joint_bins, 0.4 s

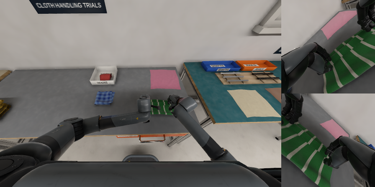R joints -6 34 -24 115 8 -58 31, 504 -232 833, 5 0 -100, 99 9 5, 13, tips 16 32 123, 25 61 124, 6 62 125, -14 62 121. L joints 35 24 -73 99 -1 -74 80, 509 -44 834, 6 0 -100, -99 8 -6, 13, tips 17 -32 124, 25 -62 124, 6 -62 124, -14 -62 121. Torso joints 713. Base. Head 0 52. Camera 125 0 1460, 62 0 -79, 0 -100 0

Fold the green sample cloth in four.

124 126 127 125 122 136 129 35 128 128 128 128 128 128 128 128 128 128 128 128 125 127 125 126 120 130 133 35 128 128 128 128 128 128 128 128 128 128 128 128 128 128 128 128 128 128
